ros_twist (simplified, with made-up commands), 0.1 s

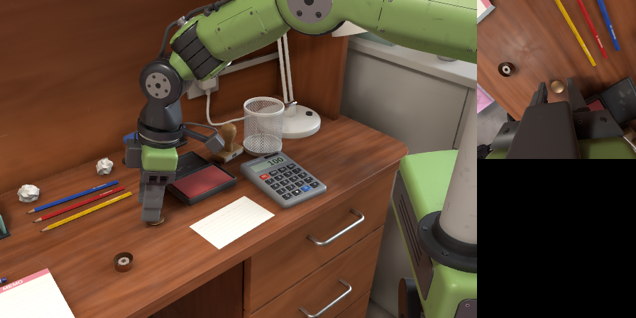R 175 552 794, -7 19 -98, 94 34 0, 40. Camera -459 350 1285, 85 7 -53, 9 -100 0

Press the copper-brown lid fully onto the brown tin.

twist: {linear: {x: 0.000, y: -0.001, z: -0.023}, angular: {x: 0.00, y: 0.00, z: 0.00}}
gripper: {position: 0.040}
